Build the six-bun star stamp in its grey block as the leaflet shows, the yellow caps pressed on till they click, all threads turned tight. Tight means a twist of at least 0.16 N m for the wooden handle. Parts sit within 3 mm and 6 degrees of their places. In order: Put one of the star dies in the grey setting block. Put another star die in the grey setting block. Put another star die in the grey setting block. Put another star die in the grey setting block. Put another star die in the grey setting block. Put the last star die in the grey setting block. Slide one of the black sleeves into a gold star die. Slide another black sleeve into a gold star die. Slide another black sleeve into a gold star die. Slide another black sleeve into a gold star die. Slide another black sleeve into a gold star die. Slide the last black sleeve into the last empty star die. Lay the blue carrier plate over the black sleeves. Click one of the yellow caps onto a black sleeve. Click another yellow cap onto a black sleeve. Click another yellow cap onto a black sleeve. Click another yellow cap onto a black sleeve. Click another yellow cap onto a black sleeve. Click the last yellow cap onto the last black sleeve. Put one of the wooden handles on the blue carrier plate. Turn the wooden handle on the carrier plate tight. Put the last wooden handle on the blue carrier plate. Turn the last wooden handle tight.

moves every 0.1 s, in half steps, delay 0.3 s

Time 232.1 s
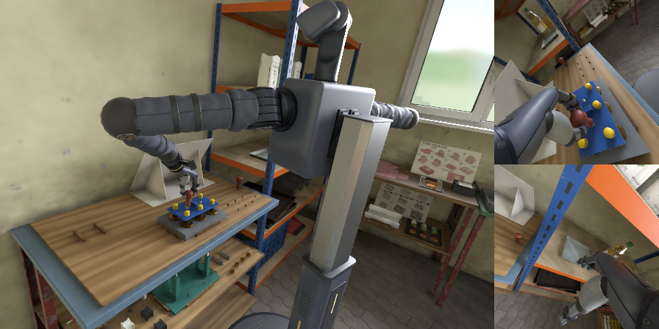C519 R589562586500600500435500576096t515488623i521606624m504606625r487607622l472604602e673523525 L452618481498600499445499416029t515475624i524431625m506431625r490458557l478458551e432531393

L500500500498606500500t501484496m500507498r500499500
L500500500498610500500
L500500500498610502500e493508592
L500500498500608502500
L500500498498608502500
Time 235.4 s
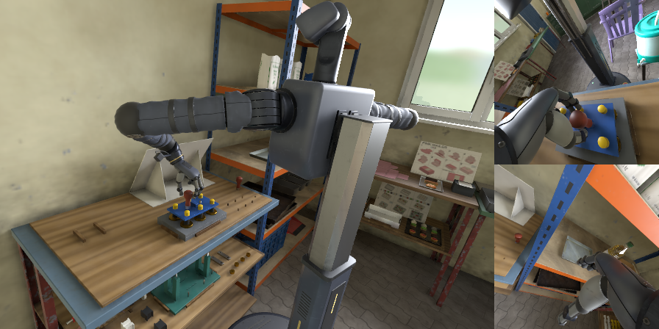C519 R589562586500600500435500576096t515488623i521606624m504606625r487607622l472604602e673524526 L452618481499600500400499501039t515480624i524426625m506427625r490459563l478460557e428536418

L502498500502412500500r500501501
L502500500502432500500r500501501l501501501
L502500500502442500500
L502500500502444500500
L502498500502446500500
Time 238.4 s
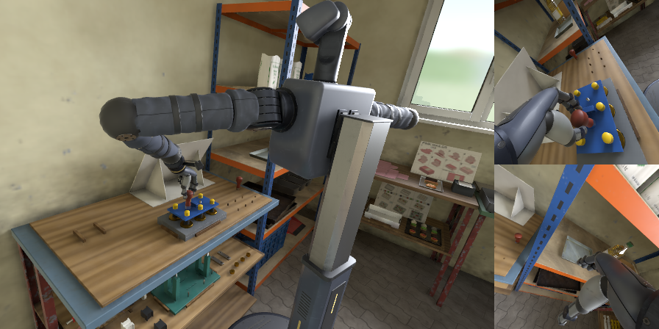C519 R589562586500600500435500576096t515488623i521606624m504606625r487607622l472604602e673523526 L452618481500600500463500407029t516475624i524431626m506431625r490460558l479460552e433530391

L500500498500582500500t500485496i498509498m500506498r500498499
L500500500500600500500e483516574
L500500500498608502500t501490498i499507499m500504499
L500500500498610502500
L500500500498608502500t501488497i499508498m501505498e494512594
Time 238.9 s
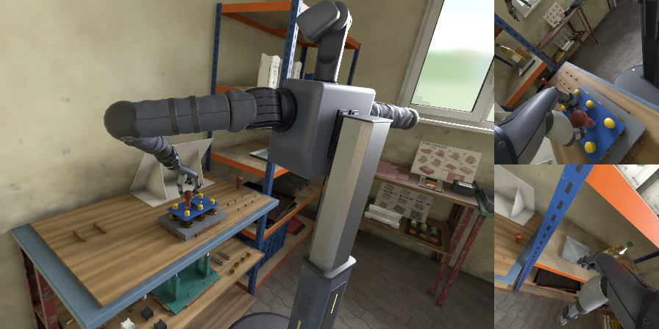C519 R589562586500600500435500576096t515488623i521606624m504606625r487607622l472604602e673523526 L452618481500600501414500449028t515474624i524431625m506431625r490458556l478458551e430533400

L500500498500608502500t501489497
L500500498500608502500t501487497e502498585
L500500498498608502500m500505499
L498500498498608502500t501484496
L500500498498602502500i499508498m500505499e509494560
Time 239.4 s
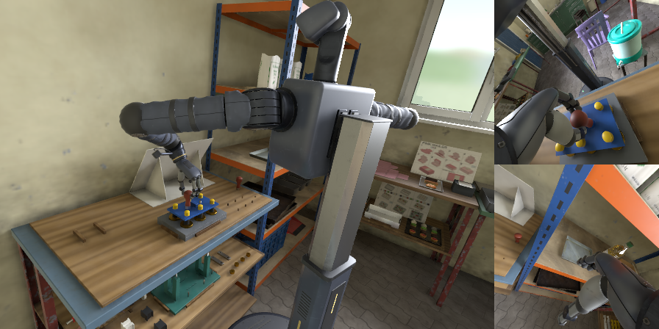C519 R589562586500600500435500576096t515488623i521606624m504606625r487607622l472604602e673523526 L453619481499600501412499547029t515476624i523432625m506432625r490457556l478458551e428537423

L500500498498582502500
L498500498500558500500
L498500498500530500500
hold
Lt502483495m500506498
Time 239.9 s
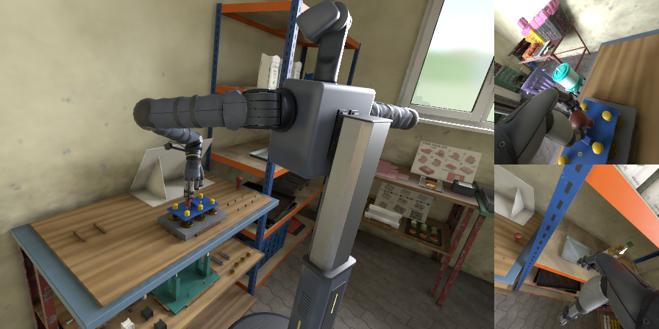C519 R589562586500600500435500576096t515488623i521606624m504606625r487607622l472604602e673524526 L453619481499600500477499597029t514476624i523432625m506432625r490457556l478458551e430536440

Lt502482495
Lt501487497i499506499m500504499
Lt500496500i500502500m500501500
Lt500501500i500499500m500499500
Lt500502500i500498500m500498500
L500500500500492500500t500503500i500496500m500496500
L500500500500474500500
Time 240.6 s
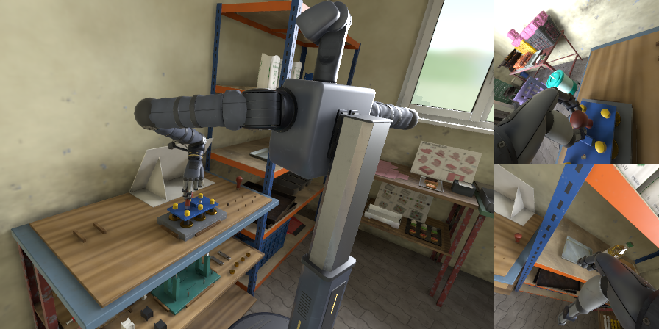C519 R589562586500600500435500576096t515488623i521606624m504606625r487607622l472604602e673524526 L453618481499600500490500600030t514477624i524431625m506432625r490457556l478458551e430535442

L500500500502450500500
L500500500502422500500t501501500i500499500m500499500r500501504l500501503e493504465
L500500498502402498500i500499500m500499500
L500500498502394498500r500502507l501502506
L500500498500392498500e493498424
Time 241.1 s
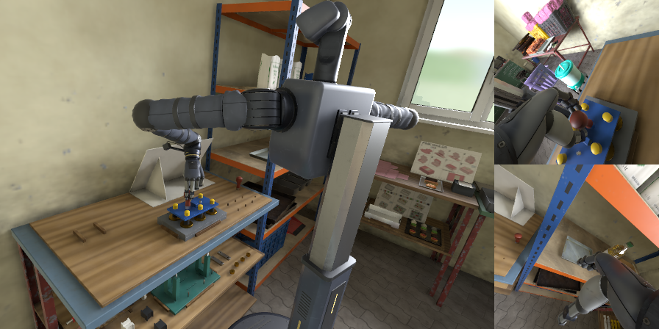C519 R589562586500600500435500576096t515488623i521606624m504606625r487607622l472604602e673524526 L453619481499600501463499593037t514480625i524427625m506427625r490457556l478458551e429536439

L500500500502390498500r499499503l500500503
L500498502502390498500r500500502l500500502
L500498500502392498500r500500502l500500502e505490408
L500500498502392500500r500501502
L500500498502392500500
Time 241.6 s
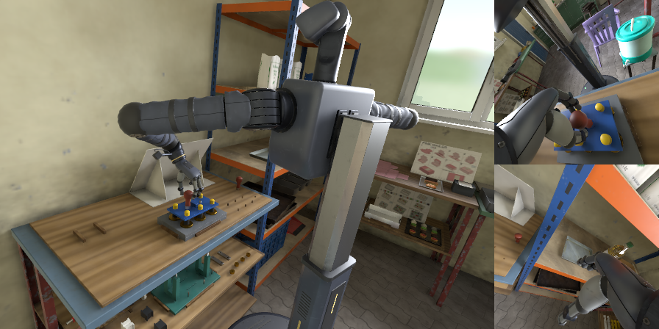C519 R589562586500600500435500576096t515488623i521606624m504606625r487607622l472604602e673524526 L453619481499600500402499519038t515480624i524427626m506427625r490459563l478460557e428537422

L500498500502396498500
L502498500502414500500e512476443
L502500498502434500500
L502500502504442501500
L502500500502444500500
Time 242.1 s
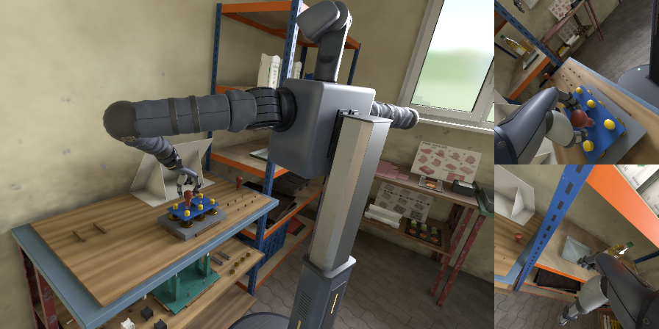C519 R589562586500600500435500576096t515488623i521606624m504606625r487607622l472604602e673523526 L452619481499600499424499435039t515480624i524427626m506427625r490459565l478461559e431533398

L502498498502446498500
L502500498500448498500e512514475
L500500500500448500500
L500500500500446500500e513526482
L500498502502438500500
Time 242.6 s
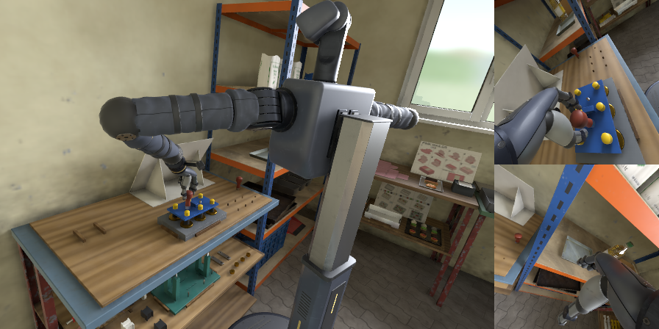C519 R589562586500600500435500576096t515488623i521606624m504606625r487607622l472604602e673523526 L453619481500600500476500403039t515480624i524427626m506427625r490459565l478461559e433530390

L500502500500430502500e511542492
L497498504502428502500t500495500i500505500m500505500
L498500502502434500500
L498498502502448500500t500495500i500506500m500505500
L500500500500472500500t500498500i500502500m500501500
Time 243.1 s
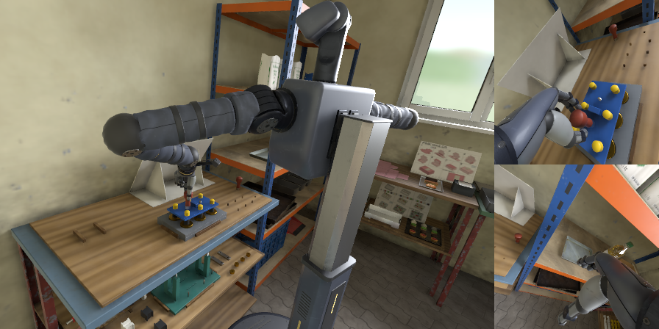C519 R589562586500600500435500576096t515488623i521606624m504606625r487607622l472604602e673524526 L453619481500600500526500403039t515480624i524427626m506427625r490459565l478461559e436538387

Lt502488497i499506498m500504498r500500499l501500499
Lt503479494i499510497m500508497r500500497l501500497
L500500500498508500500t503479494m500509497
L500500500500528500500i499511497m500510497r500500497
L500500500500550500500r500500497l501500498
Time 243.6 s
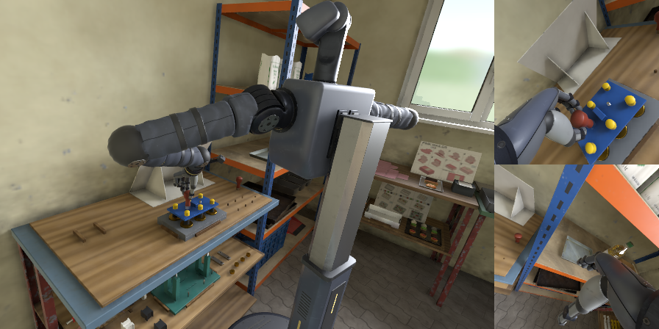C519 R589562586500600500435500576096t515488623i521606624m504606625r487607622l472604602e673524526 L453618481500600501560501420029t515475624i524431625m506431625r490459565l479461559e437545389

L500500498498564500500t501481495l501499498
L502500498498572500500t501482495i498510498m499508498r500500497l500499498e491454495
L500500500500570500500l500500498
L500500500500562500500t501483496r500499497l500500498e486464512
L500500500500554500500t501484496i499509498m500507498l500499498
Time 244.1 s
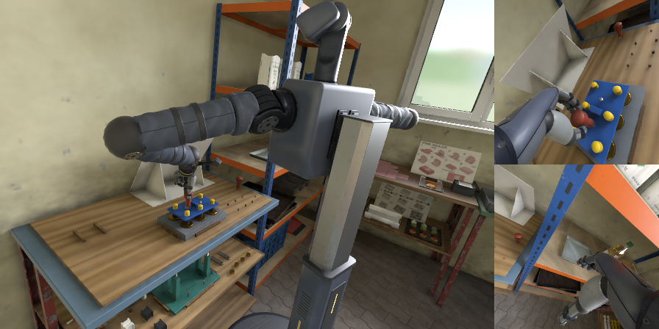C519 R589562586500600500435500576096t515488623i521606624m504606625r487607622l472604602e673524526 L453619481499600499524500403028t516475624i524431625m507432625r490460560l479460555e437540386

L498500500500550500500t501485496r500499498e487476520
L498502498500550500500i499508498m500506498r500499498l500499499
L498502500500554500500t500486497m500505498l500499499
L500500498498558500500t500487497r500499499
L500500498498560500500i499508498r499499499
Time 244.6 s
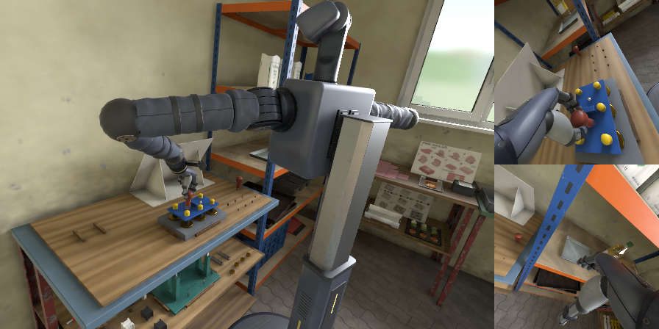C519 R589562586500600500435500576096t515488623i521606624m504606625r487607622l472604602e673524526 L452618481499600500471500404028t516475624i524431625m506432625r490459557l478459552e434531390

L500500500500568500500
L500500500500586500500
L500500498498602500500
L502500498498608500500e485516589
L500500500498608502500
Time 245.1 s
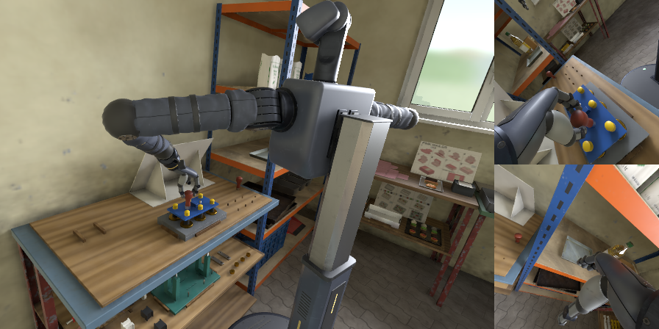C519 R589562586500600500435500576096t515488623i521606624m504606625r487607622l472604602e673524526 L452618481499600501422500437029t515475624i524431625m506431625r490457556l478458551e431532397

L500500500498610502500t501486496m500506498
L500500498498610502500e499504589
L500500498500608502500
L500500498498608502500t501484496i499509498m500507498
L500500498498608502500t501483496e508494568
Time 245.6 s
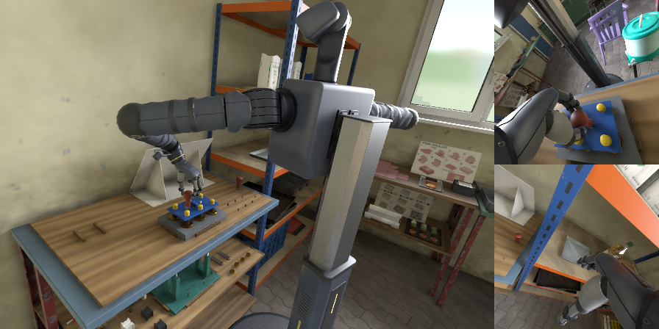C519 R589562586500600500435500576096t515488623i521606624m504606625r487607622l472604602e673524526 L453619481499600501405499533029t515475624i524431625m506432625r489457556l478458551e428537420

L500500498498598502500
L500498498498578502500
L500498500500552500500
L498500500500524500500t501484496i499508498m500506498
hold
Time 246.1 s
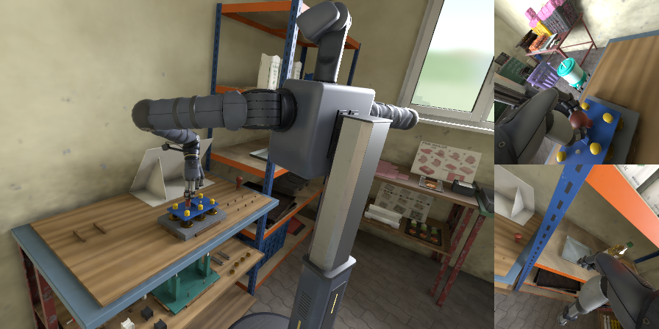C519 R589562586500600500435500576096t515488623i521606624m504606625r487607622l472604602e673524526 L453619481499600500473499596028t515476624i524432625m506432625r489457556l478458551e429536439

hold
Lt501487497i499506499m500504499
L500500498t500495499i500503499m500502499
Lt500501500i500499500m500499500
L500500498500496500500t500502500i500498500m500498500
L500500500500476500500t500502500i500497500m500497500
L500500500500452500500t500503500i500496500m500496500e496500483
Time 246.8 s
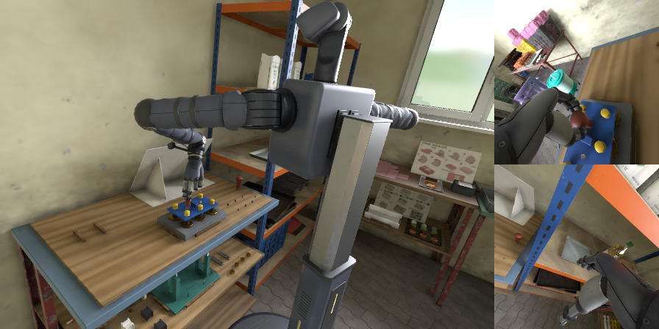C519 R589562586500600500435500576096t515488623i521606624m504606625r487607622l472604602e673524526 L453619481499600500489500599029t515476624i524432625m506432625r489457556l478458551e430536441

L500500498502426498500
L498498500502404498500
L498500498500394500500r500500503l501502503e491504434
L500500498502392500500r500501503l500501503
L500500500502392498500t501500500m500499500r500502507l501502505e496498419
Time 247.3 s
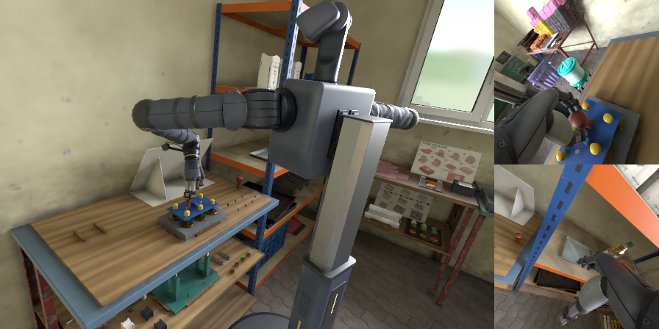C519 R589562586500600500435500576096t515488623i521606624m504606625r487607622l472604602e673524526 L453619481499600500457499590038t514480624i524427625m506427625r489457556l478458551e429536437

L500500500502392498500r500501503l500501503
L500500500502392498500
L500498498502390500500r500500502l500500502e508480406
L500498498502390500500
L502498500504396501500
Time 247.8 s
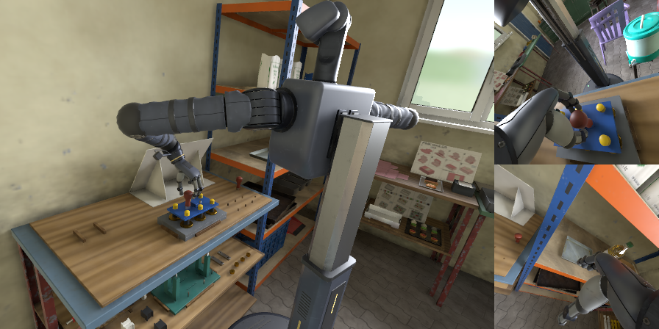C519 R589562586500600500435500576096t515488623i521606624m504606625r487607622l472604602e673524526 L452619481499600500401499511039t515481624i524427625m506426625r490459562l478460556e428537417

L502500500504414499500r500500502l501500502
L502500498502432498500r500500502
L502500500502442500500
L502498500502444500500r500500501
L502498500500446500500
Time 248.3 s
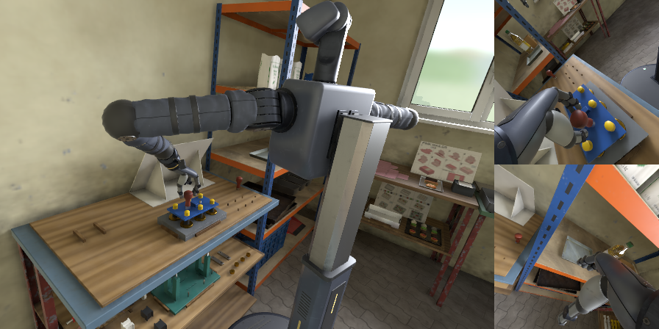C519 R589562586500600500435500576096t515488623i521606624m504606625r487607622l472604602e673524526 L452619481499600500434499425039t515481624i524427625m506426625r490459564l478460558e431532396

L502500500500448500500
L502500500502448500500e513520482
L500500500502446500500
L498502498500438500500e514534484
L498498502502430500500
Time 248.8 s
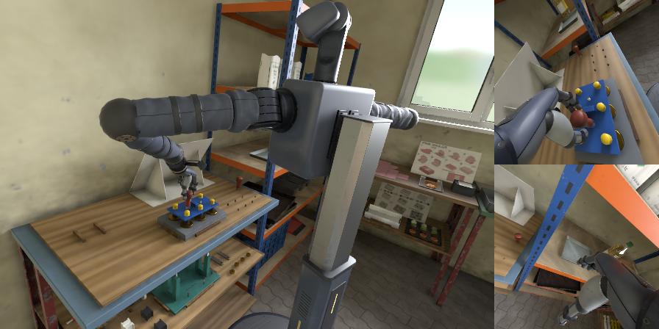C519 R589562586500600500435500576096t515488623i521606624m504606625r487607622l472604602e673524526 L453618481499600499475499403039t515481624i524427625m506426625r490459565l479460559e434531390

L500500502502428500500t500495500i500505500m500504500e510546503
L497498504502434500500
L500500500500446500500t500495500i500505500m500504500
L500500500500470502500t500496500i499500500m500504500
Lt501493498i499504499m500503499
